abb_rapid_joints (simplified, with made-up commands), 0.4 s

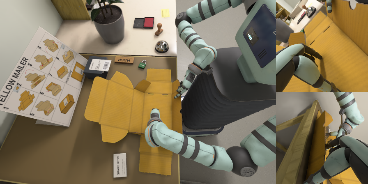R joints 51 25 -75 124 31 -88 62, 344 68 48, 44 0 -90, 44 87 21, 61, tips 13 -11 103, 13 89 104, 5 36 63. L joints 35 38 -21 84 112 -102 -32, 474 201 13, 1 -2 -100, -2 100 -2, 57, tips 13 11 103, 13 -80 106, 5 -37 62. Torso joints 317. Base. Camera 520 371 680, 4 -44 -90, -100 4 -7
T_ROB_R: MoveAbsJ [51.3,25.2,-75.3,124.2,31.2,-88.4,62.1], v10, fine, tool0;
T_ROB_R: g_MoveTo 60.6;
T_ROB_R: Set_thumb [12.6,-10.6,103.2];
T_ROB_R: Set_index [12.7,89.0,103.8];
T_ROB_R: Set_middle [5.1,36.1,62.7];
T_ROB_L: MoveAbsJ [35.3,37.7,-21.1,83.9,111.9,-101.5,-32.1], v10, fine, tool0;
T_ROB_L: g_MoveTo 56.9;
T_ROB_L: Set_thumb [12.6,10.9,103.1];
T_ROB_L: Set_index [12.7,-80.3,105.7];
T_ROB_L: Set_middle [5.2,-36.9,62.5];
Set_torso [317.4];
Set_base [0.0,0.0,0.0];

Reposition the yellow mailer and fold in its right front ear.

T_ROB_R: MoveAbsJ [60.7,29.8,-78.0,122.9,40.6,-75.6,49.5], v100, fine, tool0;
T_ROB_R: g_MoveTo 60.3;
T_ROB_R: Set_thumb [12.8,-9.8,103.1];
T_ROB_R: Set_index [12.8,88.4,104.1];
T_ROB_R: Set_middle [5.1,36.4,62.4];
T_ROB_L: MoveAbsJ [35.5,37.3,-21.9,83.3,110.4,-101.5,-31.9], v10, fine, tool0;
T_ROB_L: g_MoveTo 54.8;
T_ROB_L: Set_thumb [12.6,10.1,103.0];
T_ROB_L: Set_index [13.6,-76.9,105.9];
T_ROB_L: Set_middle [5.2,-36.9,62.4];
Set_torso [315.5];
Set_base [-0.1,0.1,0.0];
